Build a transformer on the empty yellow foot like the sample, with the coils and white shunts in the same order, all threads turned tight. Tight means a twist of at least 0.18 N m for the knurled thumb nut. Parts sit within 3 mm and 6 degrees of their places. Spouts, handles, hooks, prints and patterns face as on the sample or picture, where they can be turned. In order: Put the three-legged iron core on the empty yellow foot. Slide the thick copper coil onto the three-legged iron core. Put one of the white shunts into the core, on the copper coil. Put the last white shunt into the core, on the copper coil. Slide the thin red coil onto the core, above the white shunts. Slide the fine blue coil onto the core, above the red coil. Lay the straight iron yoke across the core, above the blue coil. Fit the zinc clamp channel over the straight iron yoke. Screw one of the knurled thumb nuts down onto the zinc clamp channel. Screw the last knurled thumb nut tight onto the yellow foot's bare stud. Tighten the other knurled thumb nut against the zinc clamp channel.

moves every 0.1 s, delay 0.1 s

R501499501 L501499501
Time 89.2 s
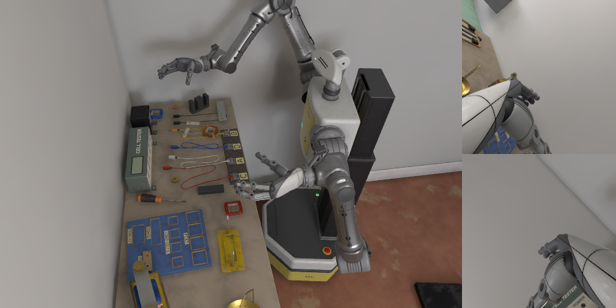C545 R444693547462509408408490537104t509490633i525612635m507613635r489613631e551640605 L513683412414498550550483585104t509510633i525388635m506387635r489387631e598758387

R501498501 L501498501
R501495501e499497499 L502495501e500497500
R502491502e498493499 L502491502e500493500
R502487502e498488499 L502487502e500489500
R502484502e498485499 L501484501e500486500
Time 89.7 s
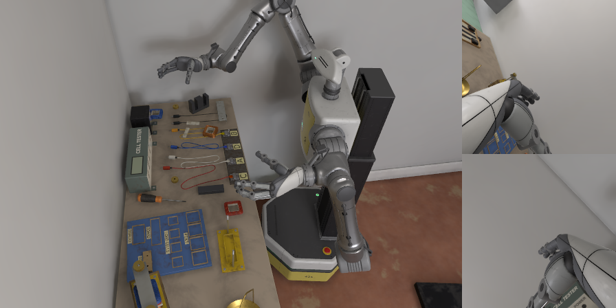C545 R444690547462509408408490537104t509490633i525612635m507613635r489613631e552637605 L513681412414498550550483585104t509510633i525388635m506387635r489387631e598755386

R501481501e498482498 L501481501e500482500
R501478501e498480499 L501477501e500479500
R501474501e500478499 L502474501e499475499
R501472501e501478500 L502472502e499474499
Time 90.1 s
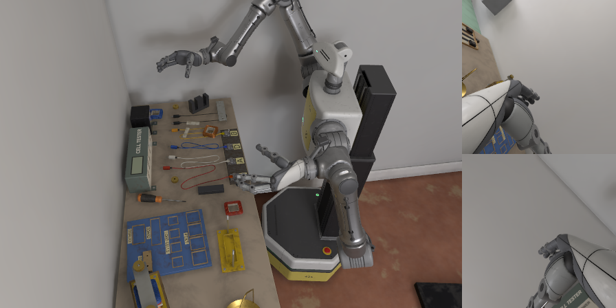C545 R444682547462509408408490537104t509490633i525612635m507613635r489613631e552628605 L513672412414498550550483585104t509510633i525388635m506387635r489387631e598746386

R502474501e500478499 L502474502e499476499
R502477501e498479498 L501476501e500479500
R501478501e498479498 L501477501e500479500
R501477501e498479499 L501477501e500478500
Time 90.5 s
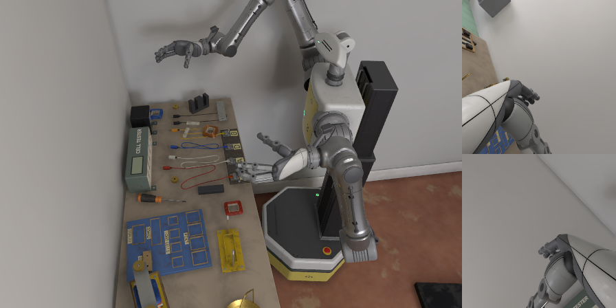C545 R444672547462509408408490537104t509490633i525612635m507613635r489613631e552619605 L513662412414498550550483585104t509510633i525388635m506387635r489387631e598736386

R501477501e499479499 L501477501e500479500
R502478502e498480499 L502478501e500480500
R502480502e498480498 L502479501e500481501
R502478501e498479498 L501478502e500480500
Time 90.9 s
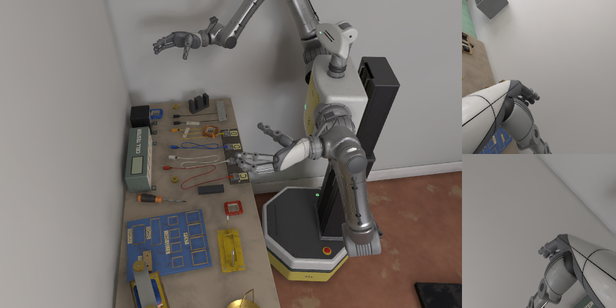C545 R444662547462509408408490537104t509490633i525612635m507613635r489613631e552610605 L513653412414498550550483585104t509510633i525388635m506387635r489387631e598727386

R501478501e498479499 L501478502e500480500
R501477501e498479499 L502476501e500478500
R501478502e498479499 L502477501e500479500
R502476501e499479499 L501477502e500478500
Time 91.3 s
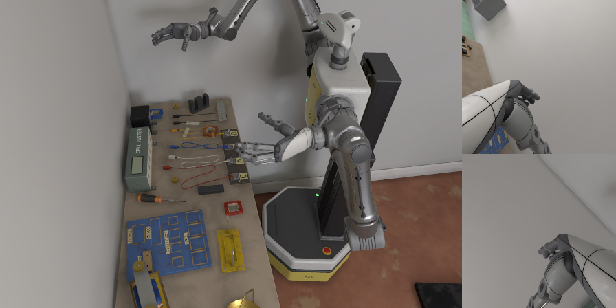C545 R444653547462509408408490537104t509490633i525612635m507613635r489613631e552601605 L513644412414498550550483585104t509510633i525388635m506387635r489387631e598718386

R502477501e499480499 L501478502e500480500
R502478501e498480498 L502478501e500480500
R501480502e497480498 L502479501e500481501
R501478502e498479498 L501477501e500479500
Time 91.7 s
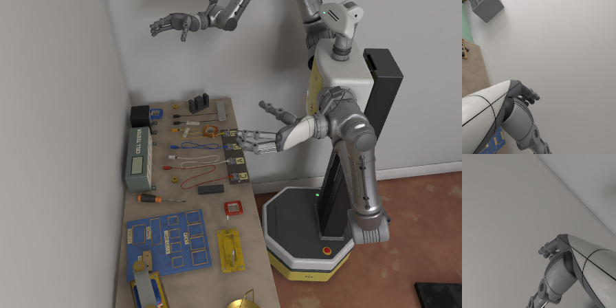C545 R444644547462509408408490537104t509490633i525612635m507613635r489613631e552592605 L513635412414498550550483585104t509510633i525388635m506387635r489387631e598709386

R501476501e499479499 L501476502e499478500
R502477501e498480499 L502477502e500479500
R502478502e498480499 L502478501e500480500
R502479502e497480498 L502479501e500481501
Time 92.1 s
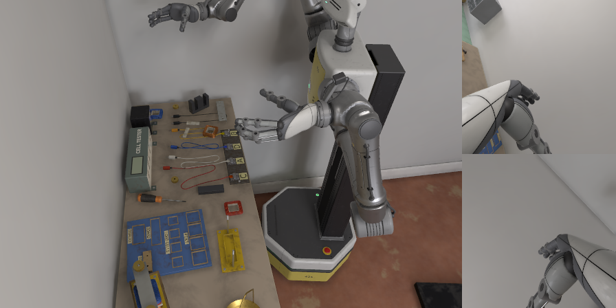C545 R444635547462509408408490537104t509490633i525612635m507613635r489613631e552583605 L513626412414498550550483585104t509510633i525388635m506387635r489387631e598700386

R501477501e498479498 L502477501e500479500
R501478501e498479498 L501477502e500478500
R502478501e498479498 L501478502e500479500
R502479502e498480499 L502478502e500480500
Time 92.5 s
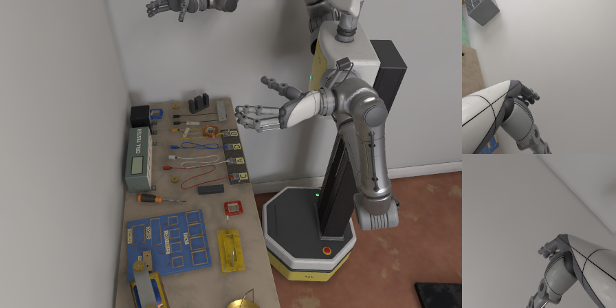C545 R444626547462509408408490537104t509490633i525612635m507613635r489613631e552573605 L513617412414498550550483585104t509510633i525388635m506387635r489387631e598691386

R502478502e498480499 L502478501e500480500
R502477502e498480499 L502477501e500479500
R502478501e498480498 L502478501e500480500
R501478501e498480498 L502478502e499480500
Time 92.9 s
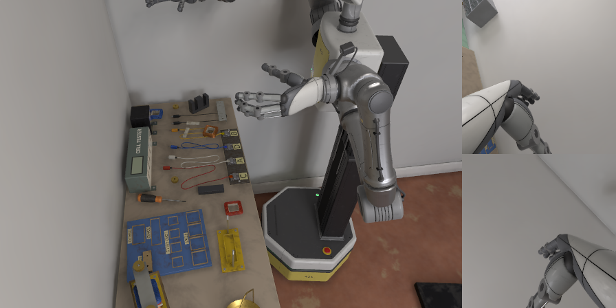C545 R444617547462509408408490537104t509490633i525612635m507613635r489613631e552564605 L513608412414498550550483585104t509510633i525388635m506387635r489387631e598682386

R501479501e497480498 L501479502e500481500
R501482502e496480498 L501481502e501483501
R502486502e495483497 L502485501e501487502
R502489502e496488498 L502489501e500491501
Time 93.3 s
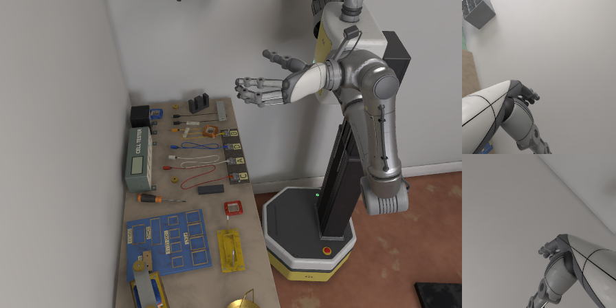C545 R444609547462509408408490537104t509490633i525612635m507613635r489613631e552556605 L513600412414498550550483585104t509510633i525388635m506387635r489387631e598674386

R502493501e498494499 L502493502e500495500
hold
hold
hold
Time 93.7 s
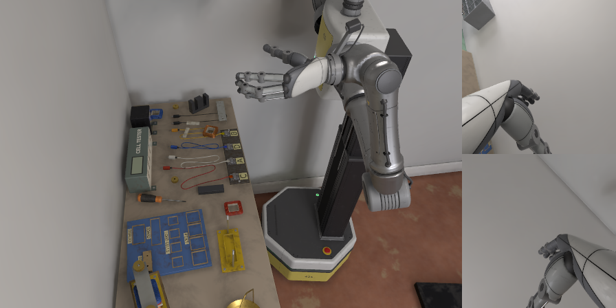C545 R444608547462509408408490537104t509490633i525612635m507613635r489613631e551554605 L513598412414498550550483585104t509510633i525388635m506387635r489387631e598673387

B500503501
B500509503
B500518505
B499527508
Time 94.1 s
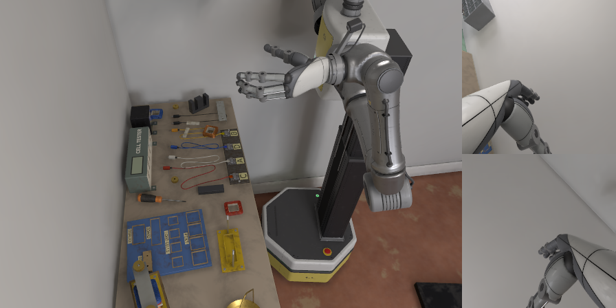C545 R444607544462509408408490537104t509490633i525612635m507613635r489613631e551554600 L514597410413498550549483585104t509510633i525388635m506387635r489387631e599673383

B499535511
B498542513
L502500496 B498547514
B498552516
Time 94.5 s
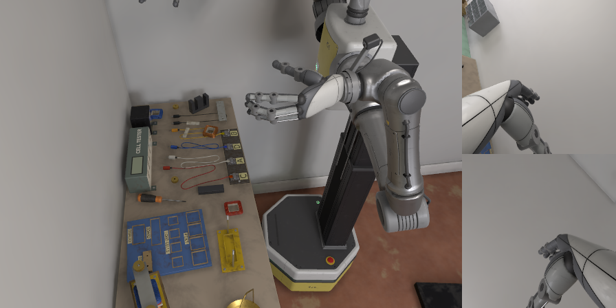C545 R444607519466509407406490533104t509490633i525612635m507613635r489613631e549554581 L519598388411498546546483587104t509510633i525388635m506387635r489387631e605673366

L502498502 B498556517
B498559518
B498560518
B498559518
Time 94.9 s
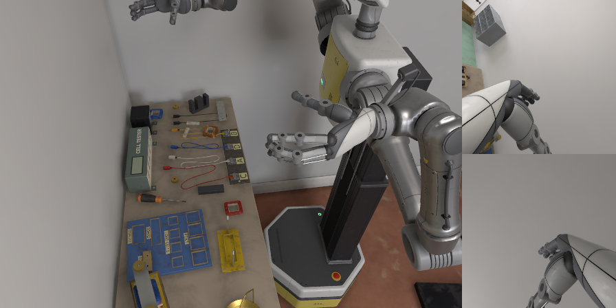C545 R445607486471509405405490529104t509490633i525612635m507613635r489613631e546554554 L527598359409498542542483589104t509510633i525388635m506387635r489387631e614673341

B498558518
B498554517
B498551516
B498545514
